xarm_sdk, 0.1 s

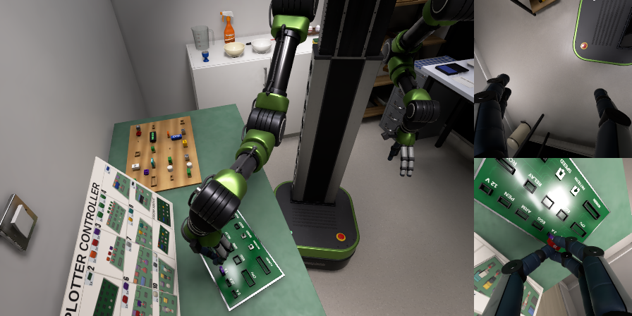R 659 -390 939, 1 21 -98, 13 97 21, 0, tips 0 -5 144, 12 8 146, -12 0 143. L 164 221 834, 37 0 -93, -93 0 -37, 126, tips 0 75 145, 12 -74 147, -12 -74 147. Base. Camera 970 -267 1594, -71 -12 -69, -13 99 -4
right.set_servo_cartesian([658.8, -390.0, 939.0, 168.1, -0.7, 172.7])
right.set_gripper_position(0)
right.move_thumb(0.0, -5.3, 143.6)
right.move_index(11.5, 8.4, 146.4)
right.move_middle(-11.5, -0.1, 143.1)
left.set_servo_cartesian([164.1, 220.8, 833.6, -158.6, 0.0, -90.1])
left.set_gripper_position(850)
left.move_thumb(0.0, 75.2, 145.4)
left.move_index(11.5, -74.1, 146.5)
left.move_middle(-11.5, -74.1, 146.5)
base.move(0.0, 0.0, 0.0)

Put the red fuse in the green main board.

right.set_servo_cartesian([694.8, -364.5, 914.0, 168.1, -0.2, 174.1])
right.set_gripper_position(3)
right.move_thumb(0.0, 11.8, 134.6)
right.move_index(11.5, -15.4, 133.5)
right.move_middle(-11.5, -10.0, 137.2)
left.set_servo_cartesian([164.0, 220.9, 833.6, -158.5, 0.0, -90.1])
